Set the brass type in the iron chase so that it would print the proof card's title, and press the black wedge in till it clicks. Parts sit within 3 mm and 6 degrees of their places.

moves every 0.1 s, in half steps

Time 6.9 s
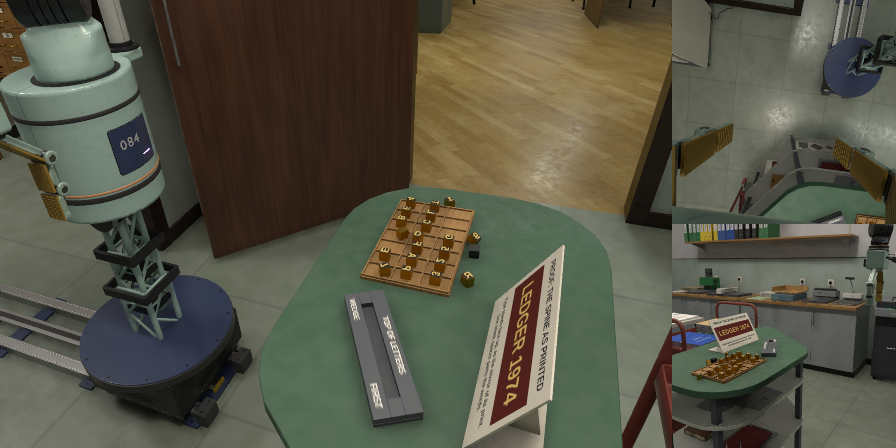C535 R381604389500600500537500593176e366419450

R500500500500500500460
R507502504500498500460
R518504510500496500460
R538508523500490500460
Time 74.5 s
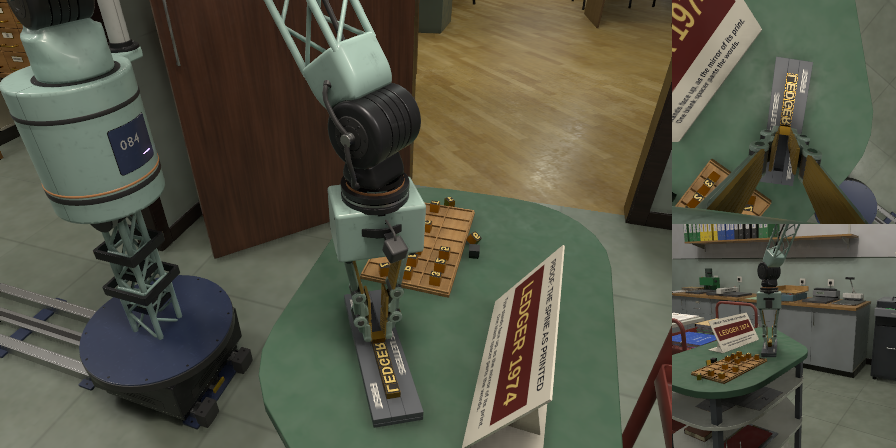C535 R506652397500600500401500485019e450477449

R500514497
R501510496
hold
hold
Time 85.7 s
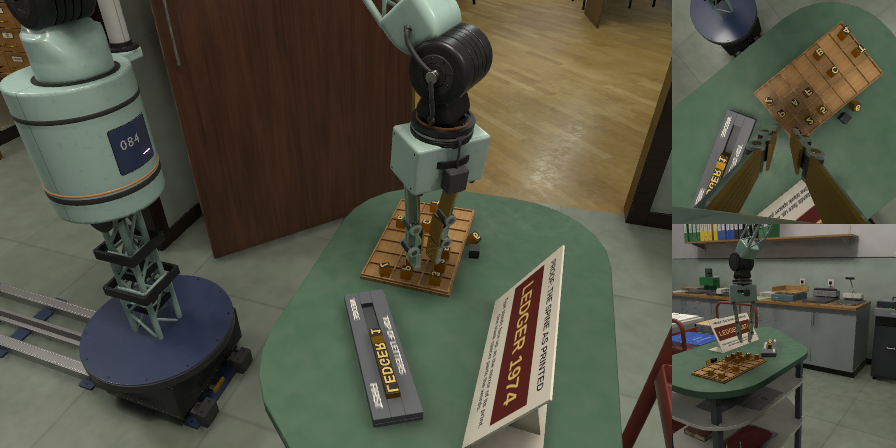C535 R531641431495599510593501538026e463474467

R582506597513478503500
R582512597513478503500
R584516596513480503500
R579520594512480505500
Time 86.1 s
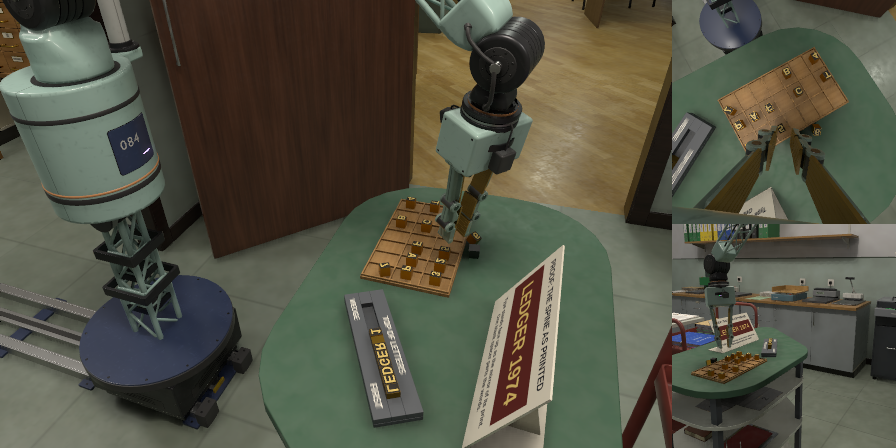C535 R547642449489598516586501551026e475485478

R570522581510482504500
R556524566509486502500
R538524542507492498500
R520522523504496498500
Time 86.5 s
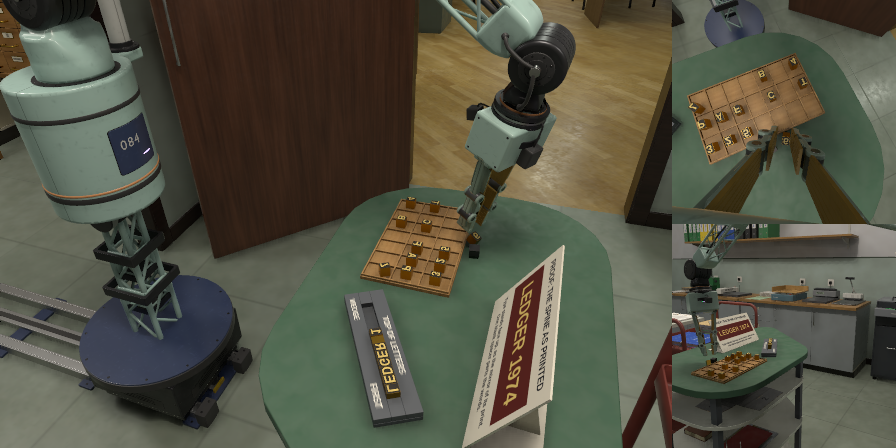C535 R559647464484597519580501560026e483498486

R508512509
R503508503503500497500
hold
hold
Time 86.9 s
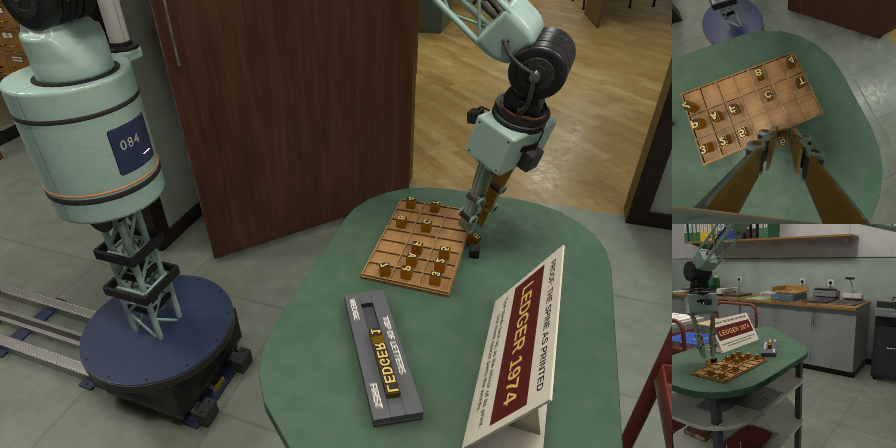C535 R560649465484597521580500560026e484500486

hold
hold
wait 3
R500506500
R500512500
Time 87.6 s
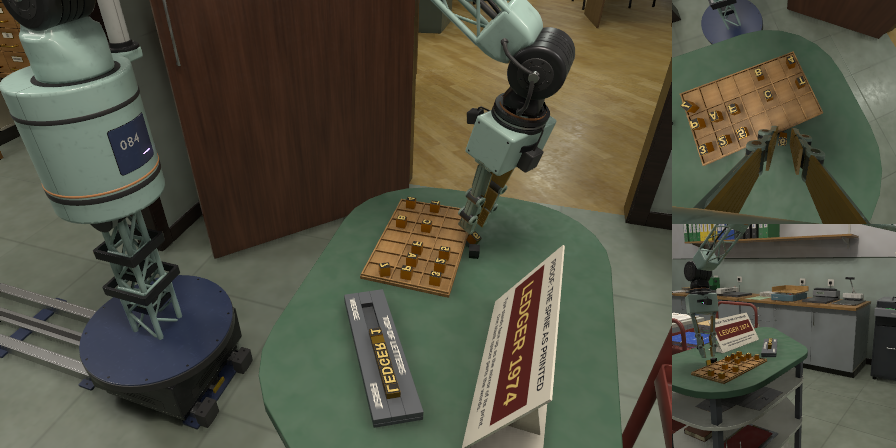C535 R560649465485597521580500560026e484500486

R500522500
R500526500
R500524500
R500516500
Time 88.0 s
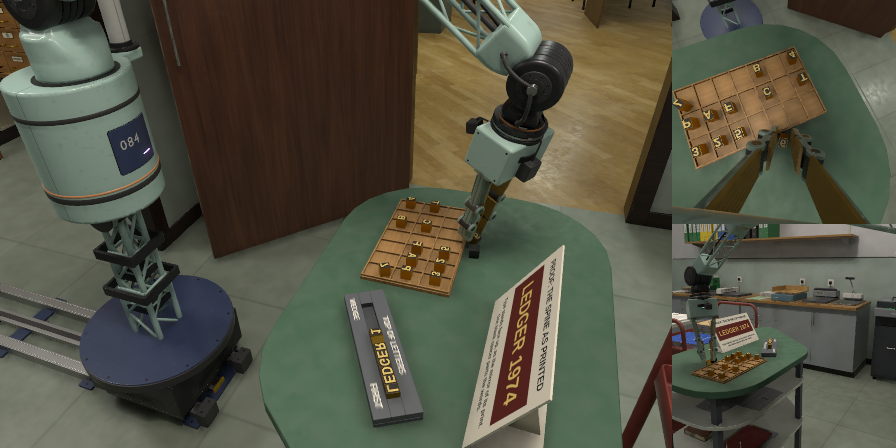C535 R560654465484597521580500560026e485503485

R500508500
hold
hold
R500500500500500500474
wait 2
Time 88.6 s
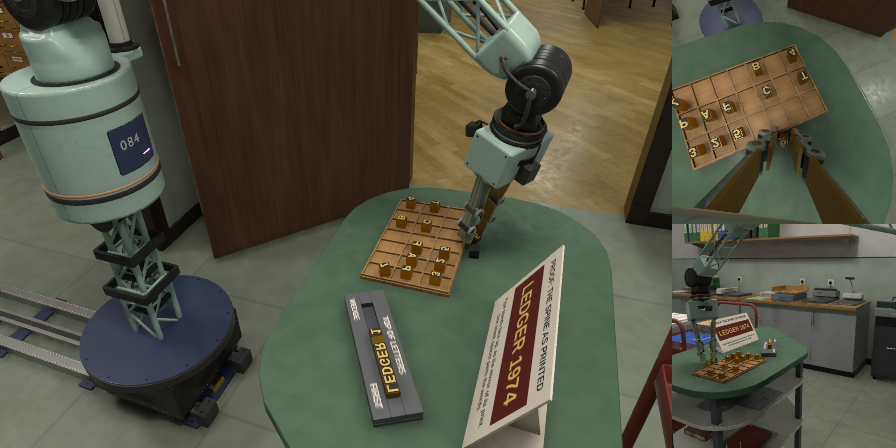C535 R560655465485597521580500560026e485504485

hold
hold
hold
hold
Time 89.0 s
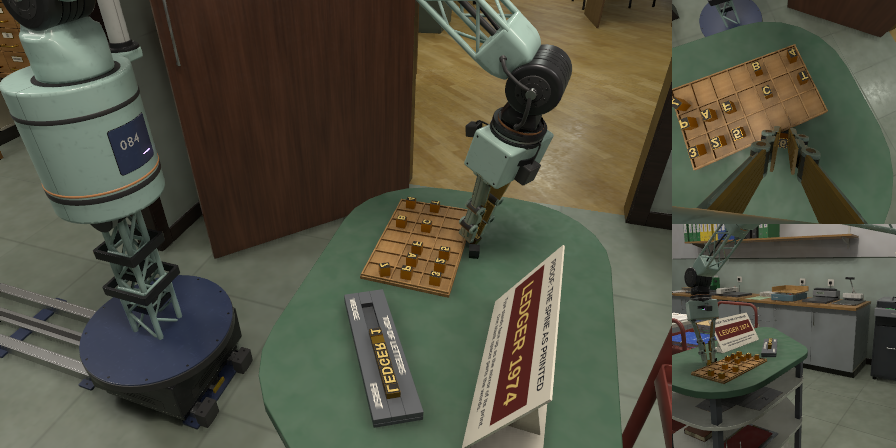C535 R560655465485597521580500560015e485504485

hold
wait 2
R500486500
R498474496500502500500
R489458477496516499500
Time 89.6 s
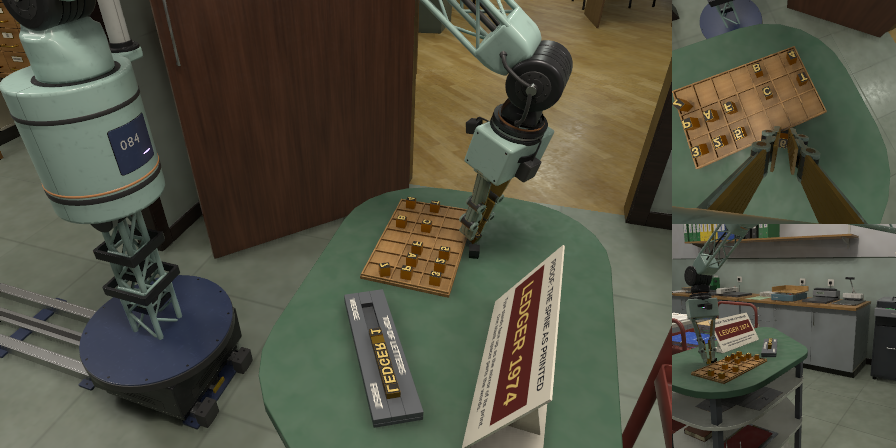C535 R560652464485597521580500560014e484502485

R477456453491536495500
R463462430487556494500
R457478413483568493500
R455494406480574496500
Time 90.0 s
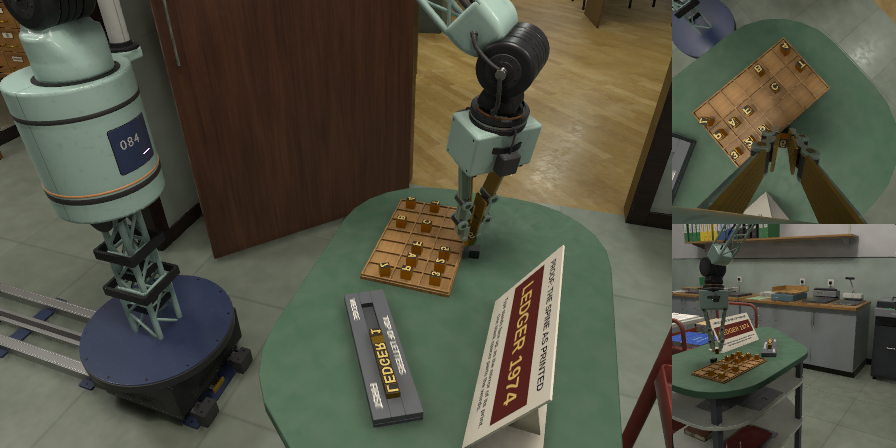C535 R554646453494598517595500533014e476486479

R455500406477574499500
R459506410476572503500
R462508416478568504500
R464514417479566508500
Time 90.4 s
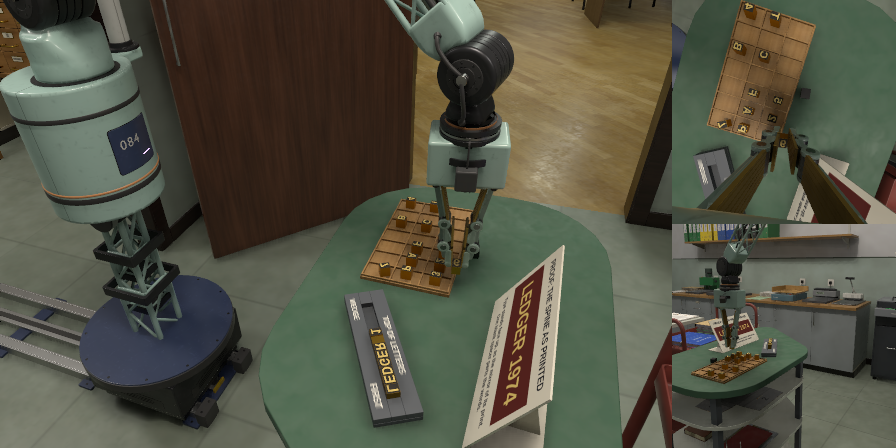C535 R544646432501600502596499473014e469480473

R464518417479566511500
R470522420481564512500
R471524427481558512500
R476526439485546511500
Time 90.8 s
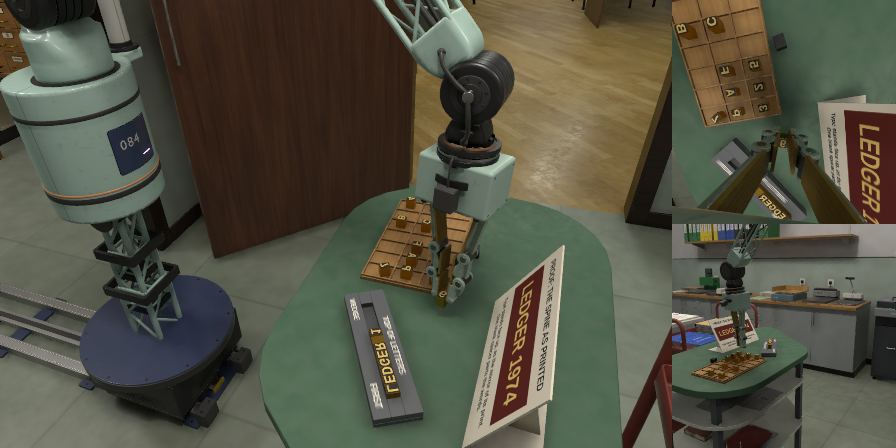C535 R537651415492599493573501432014e469487467

R485526460489530509500
R493518481493516505500
R498510493495506503500
R501504499
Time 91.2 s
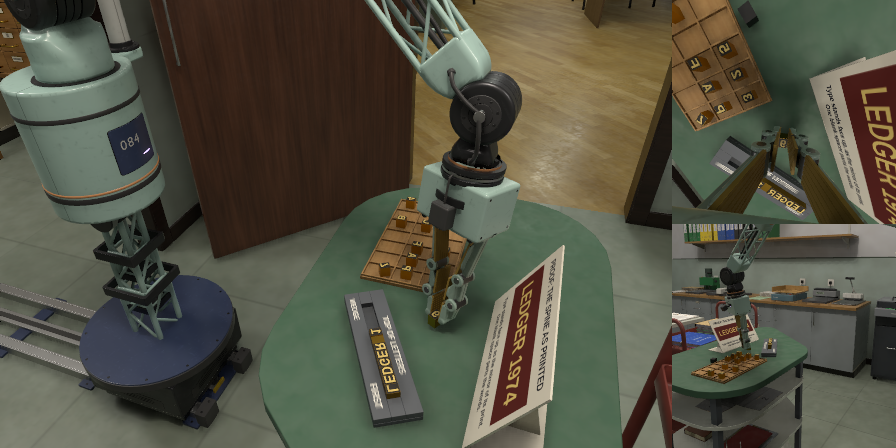C535 R534655409487599490562500421014e471493465

hold
hold
R500498500
hold
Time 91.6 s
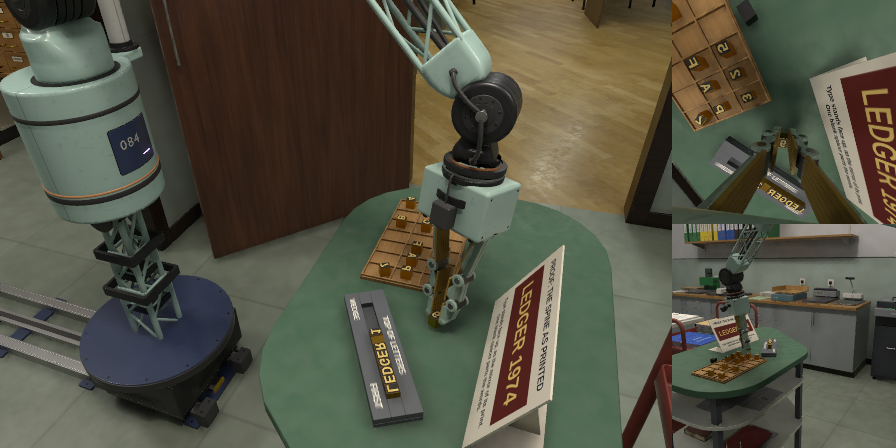C535 R534655409487599489562500422014e471493466

R500502500
R500506500
R500510500501500499500
R500510500
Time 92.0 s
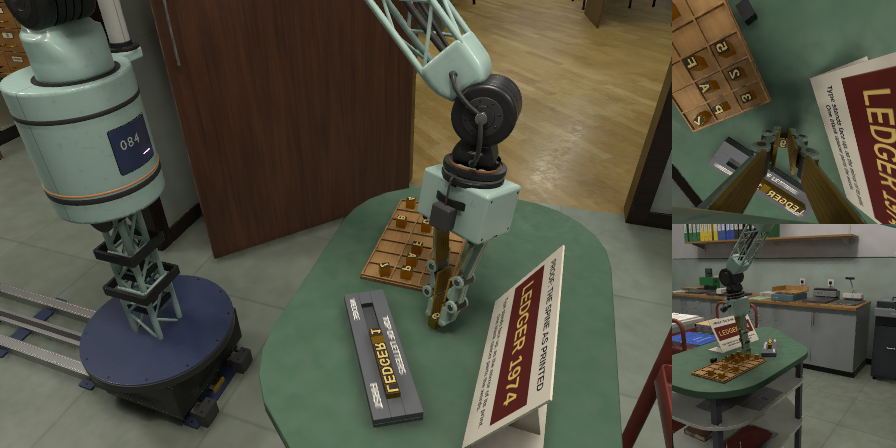C535 R534656409487599490562500422014e471494465

R500510500
hold
hold
R500504500500500500511
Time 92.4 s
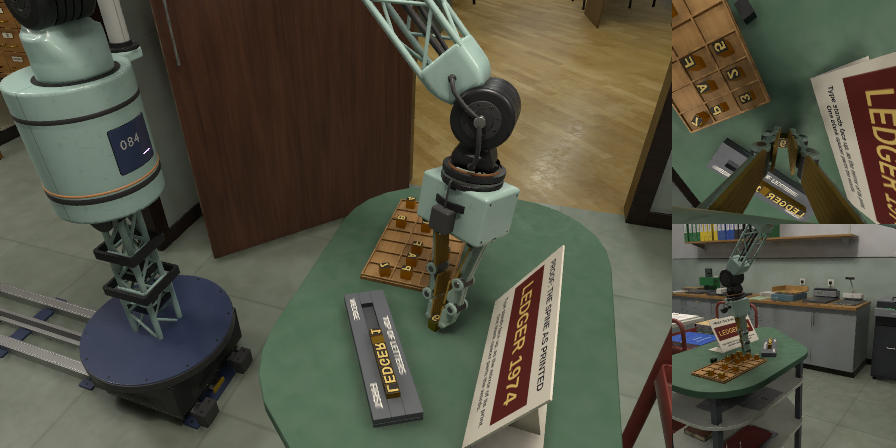C535 R534657409487599490562500422014e471495465

hold
hold
hold
hold
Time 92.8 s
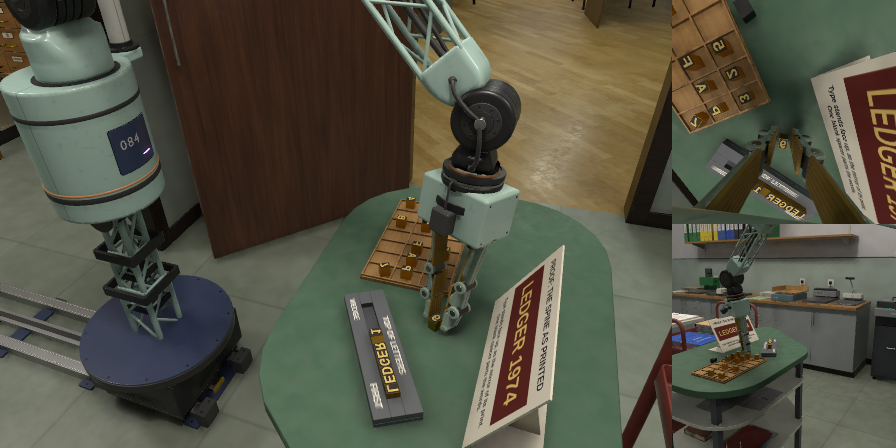C535 R534657409487599490562500422026e471495465

R500498500
hold
hold
R500488500500500500504
R500476500500496500500
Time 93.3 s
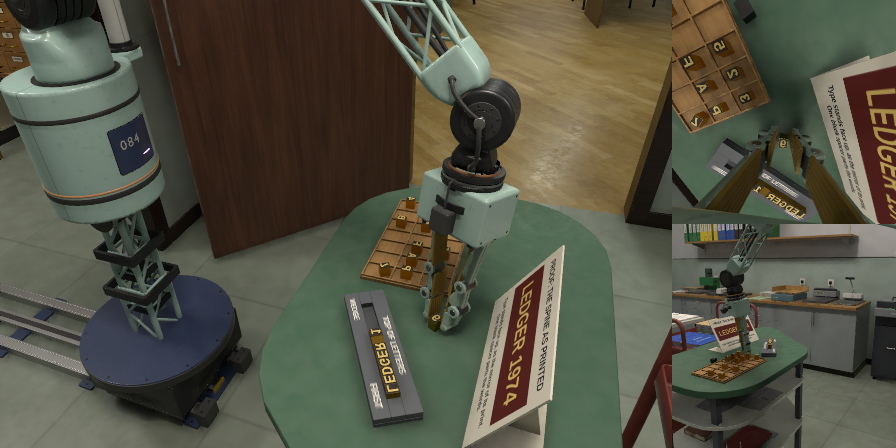C535 R534657409487599490562500422026e471494465

R497472500503474497500
R493478502504448496500
R490484499505434497500
R492488501507430495500
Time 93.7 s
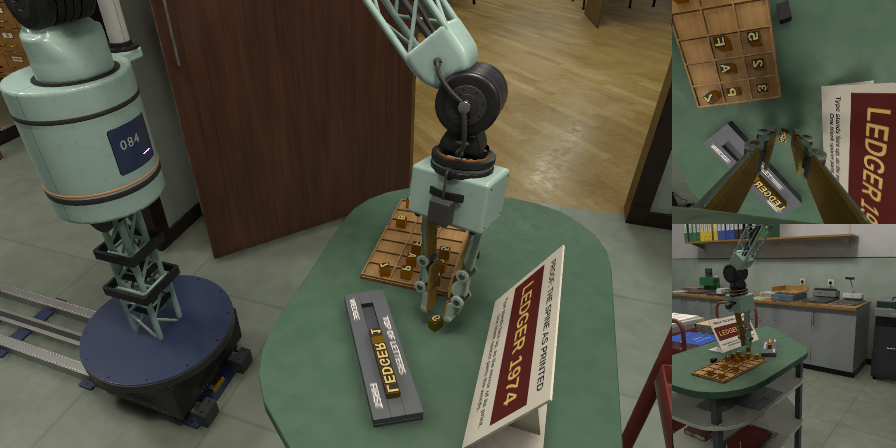C535 R533652409492599489580500440030e468486466

R493494499508430497500
R490494499508430497500
R493496499508432499500
R493498499508432499500
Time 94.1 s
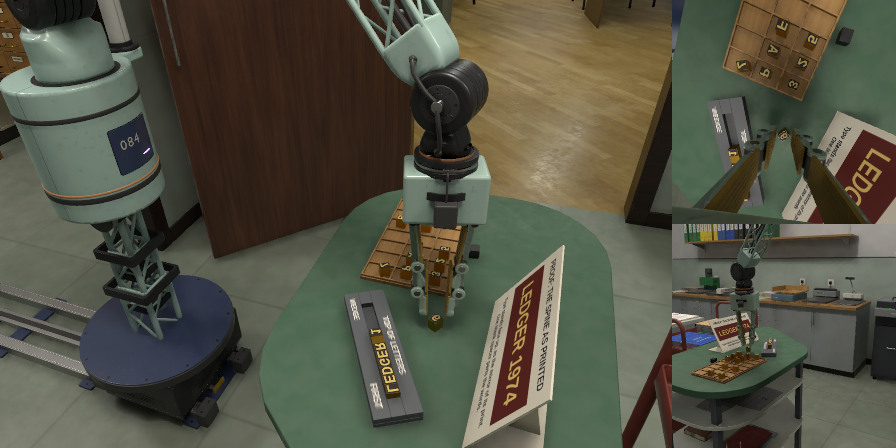C535 R531650409499600492600500494030e464482463

R496498499508432499500
R494498498509432502500
R494500498507434504500
R496504499507440504500
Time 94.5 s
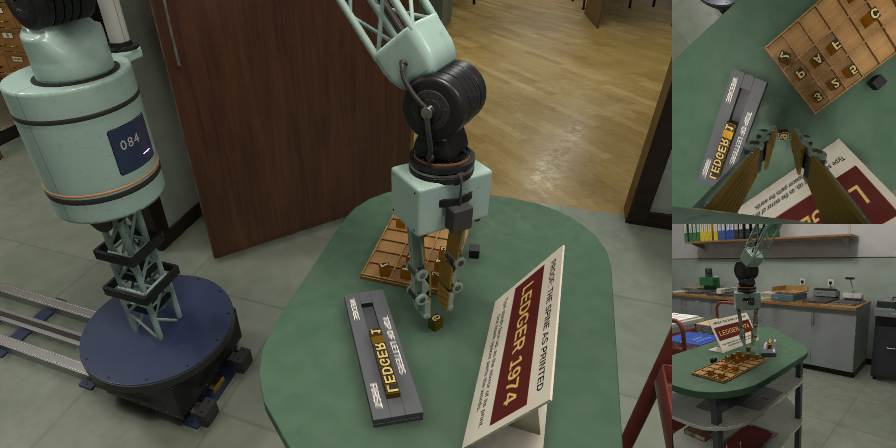C535 R530650409501600497590501543030e462482460

R497504500504458501500
R497504500503476500500
R499502501501490501500
R500502500
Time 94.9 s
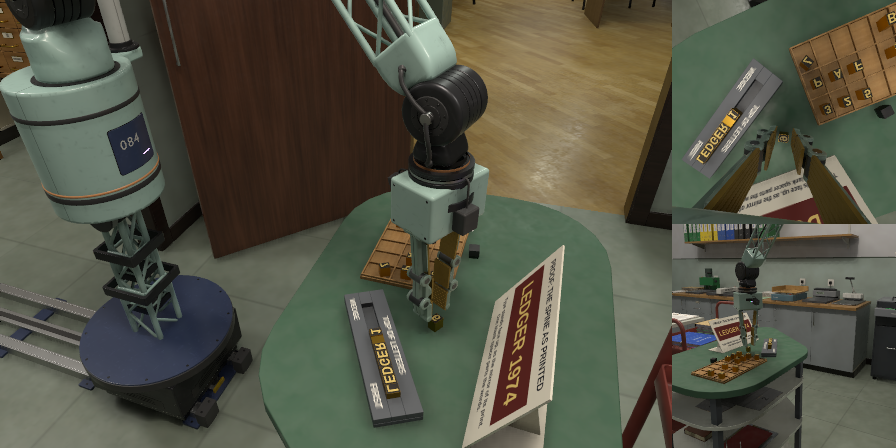C535 R530651409500600500579500562030e462484459

R501500501500500500500
R500500500
hold
hold
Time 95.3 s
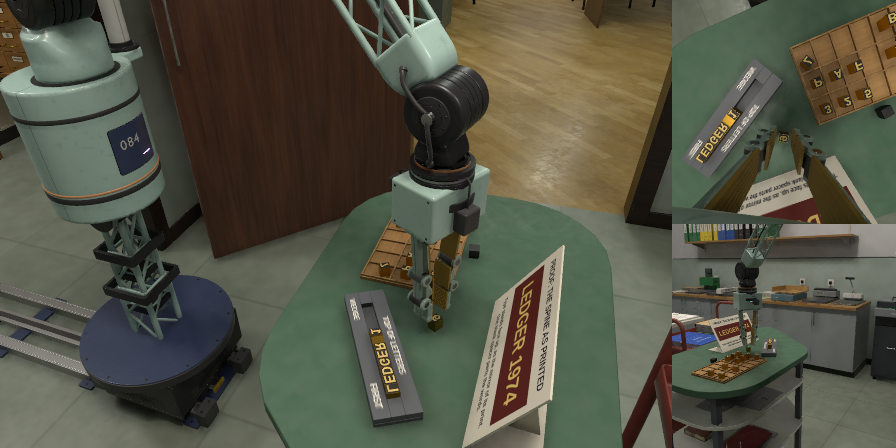C535 R530651409500600500578500562030e462484459

hold
R500504500
R500510500
R500518500
R500522500
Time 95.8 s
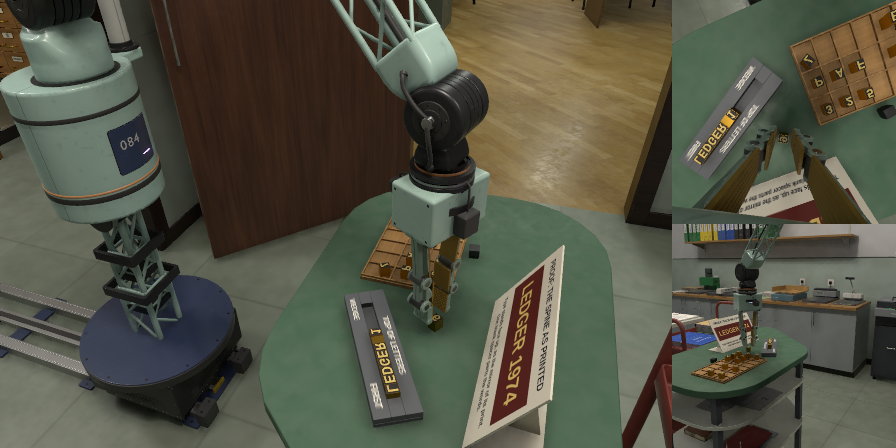C535 R530653409500600500579500562030e462485459

R500518500
R500512500
hold
hold
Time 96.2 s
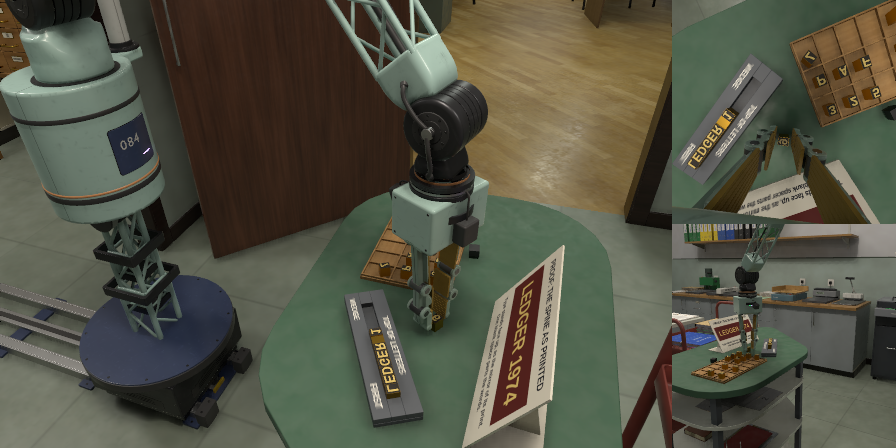C535 R530656409500600500579500562030e463487458

hold
R499500501500500500470
hold
R500500500
hold
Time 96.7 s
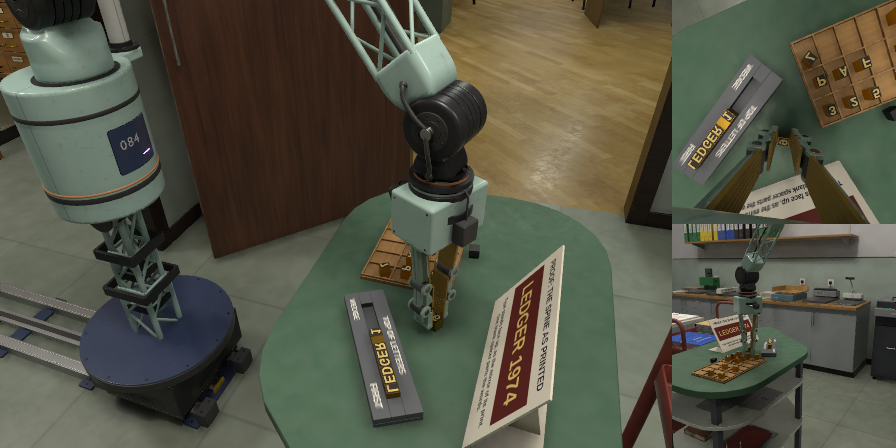C535 R530656409500600500579500562019e463487458

hold
hold
hold
hold
R500488500
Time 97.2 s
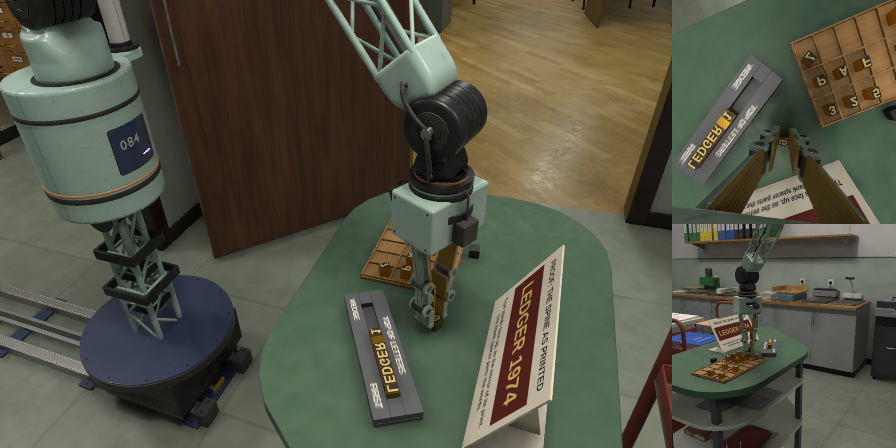C535 R530656409500600500579500562019e463487458

R497476500500502500500
R480462498500512500500
R460456494500524500500
R430460489501540501500
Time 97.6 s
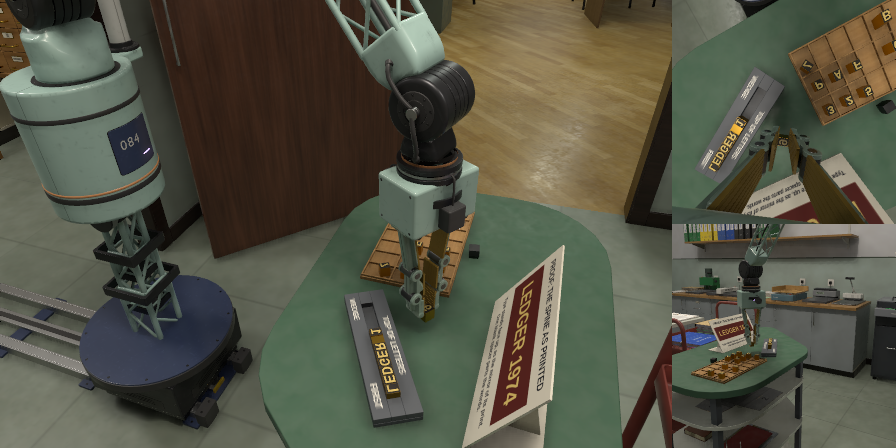C535 R526649409501600499584500555019e460480459

R410468487501552501500
R411486486503550503500
R426494490503542503500
R451504494502528504500
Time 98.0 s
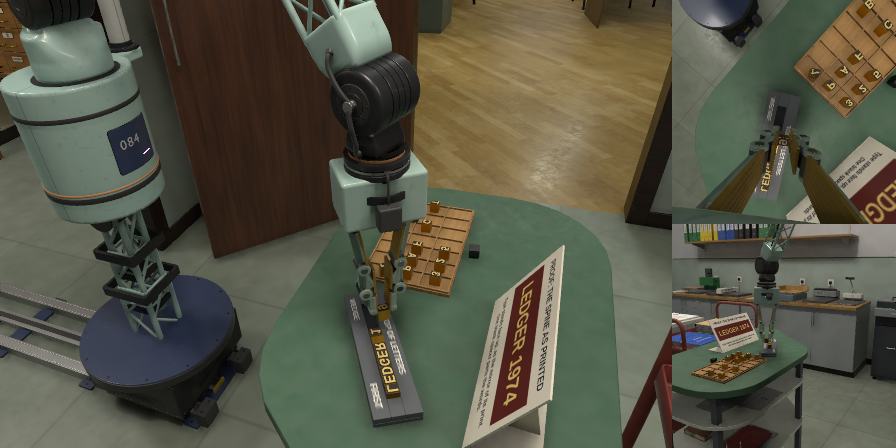C535 R507645406501600500598499520019e450469455

R474508496502516504500
R490506496500508503500
R497506497
hold
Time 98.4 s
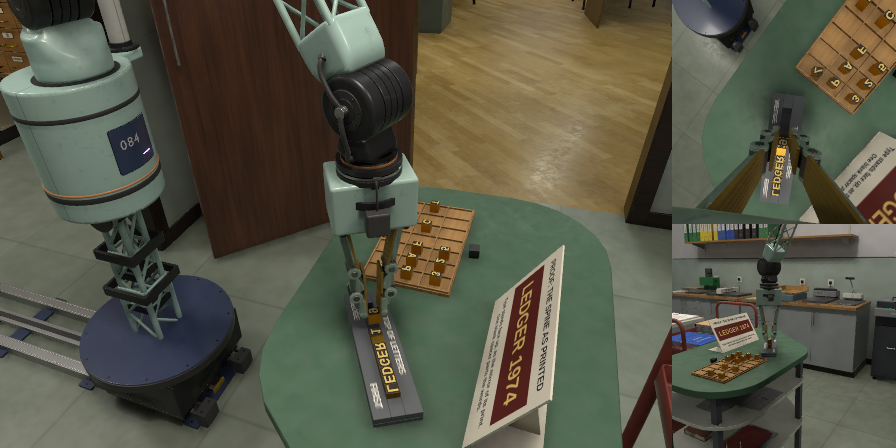C535 R505646406500600500599500515019e449469454

R500500500
hold
hold
hold
R500506500
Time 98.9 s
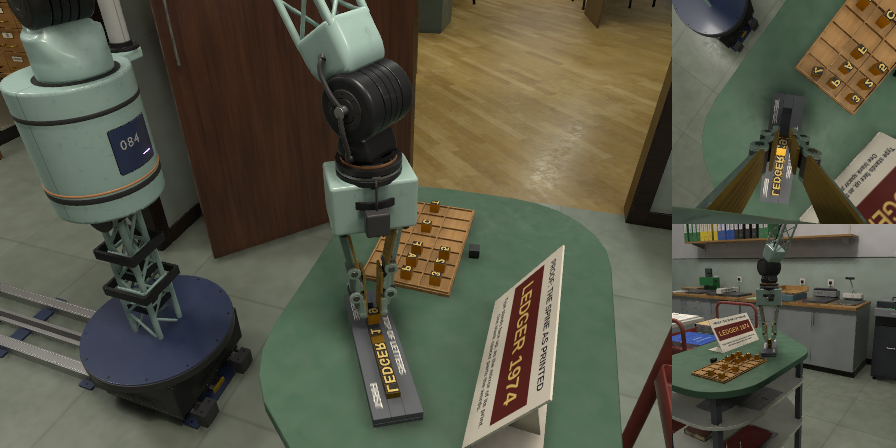C535 R505646406500600500599500515019e449469454

R500512500
R500520500
R500524500
R500524500
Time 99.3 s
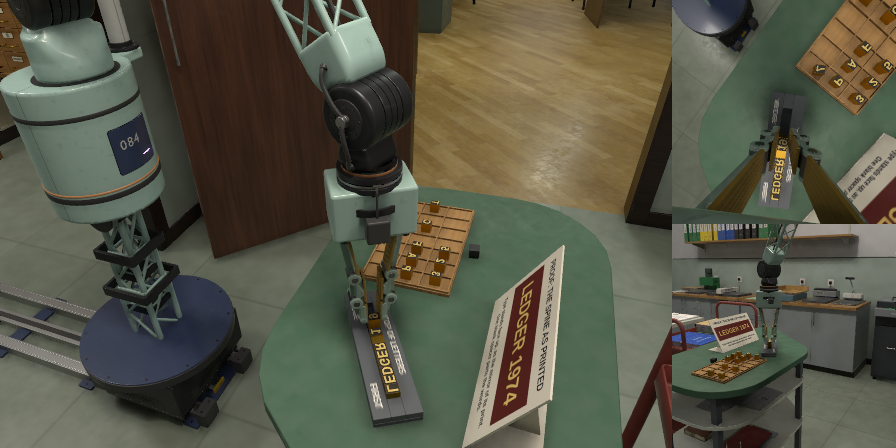C535 R505650405500600500599500515019e450472453

R500518497
R500512497
R500510497
hold
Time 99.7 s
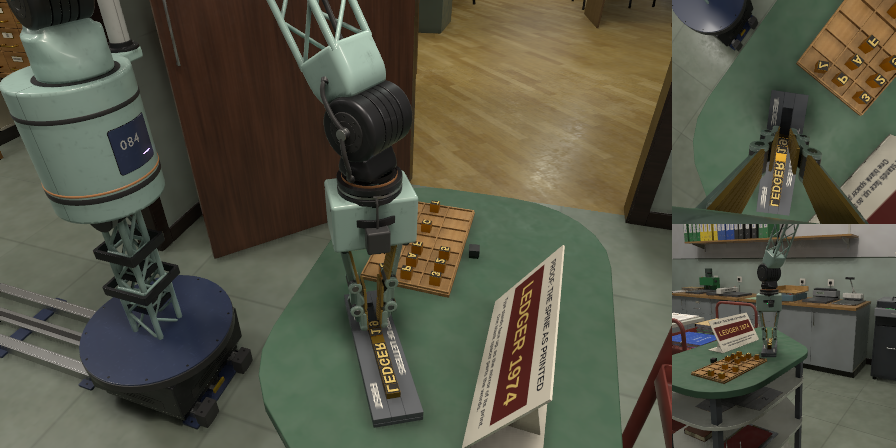C535 R505653405500600500599500515019e451475452

R500502500
hold
hold
R500502500500500500511
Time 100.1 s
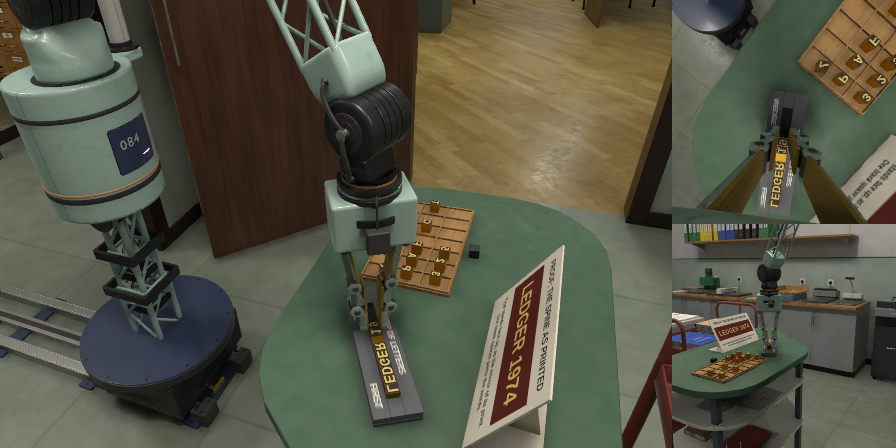C535 R505653405500600500599500515019e451475452

hold
hold
hold
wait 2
R500488500500500500496
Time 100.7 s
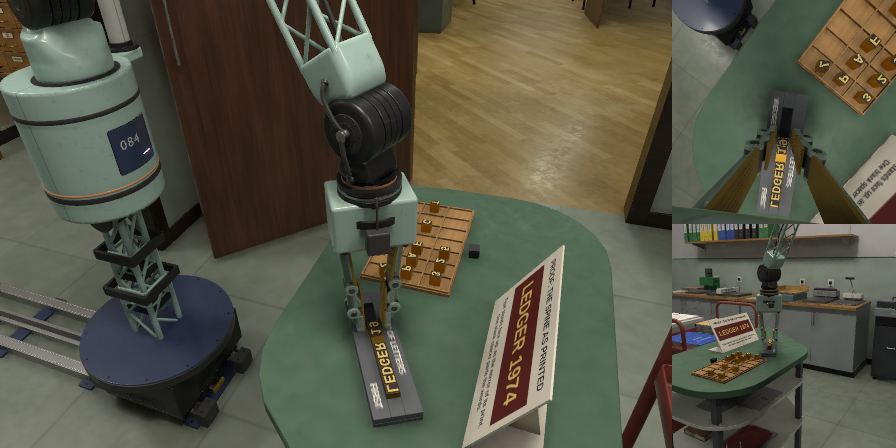C535 R505654405500600500599500515030e451475452

R500476503501500501500
R505462518510500501500
R511458539521500503500
R515464564534500506500
